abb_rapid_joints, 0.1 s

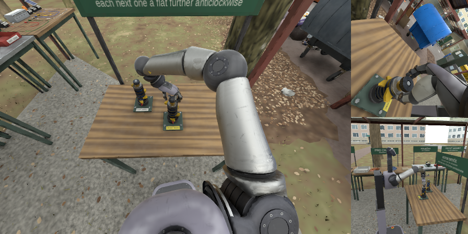R joints 120 5 48 73 119 102 -21, 508 -70 193, 0 0 -100, -35 -94 0, 45, tips 13 10 105, 20 68 106, 6 68 105, -8 34 55. Torso joints 818. Base. Head -11 57. Camera 120 -13 628, 54 -11 -84, -19 -98 0
MoveAbsJ [119.7,5.5,47.8,72.8,119.3,102.0,-21.1], vmax, fine, tool0;
g_MoveTo 44.7;
Set_thumb [12.9,10.5,104.8];
Set_index [19.6,68.0,105.6];
Set_middle [5.8,67.5,105.4];
Set_ring [-8.3,33.8,55.4];
Set_torso [817.8];
Set_base [0.0,0.0,0.0];
Set_head [-11.0,56.6];

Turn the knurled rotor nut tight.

MoveAbsJ [126.6,11.4,48.5,92.3,103.0,88.7,-42.0], vmax, fine, tool0;
g_MoveTo 44.5;
Set_thumb [13.2,9.8,104.8];
Set_index [19.6,67.8,105.6];
Set_middle [5.9,67.6,105.3];
Set_ring [-8.3,33.8,55.6];
Set_base [0.0,0.2,0.0];
Set_head [-11.1,56.5];
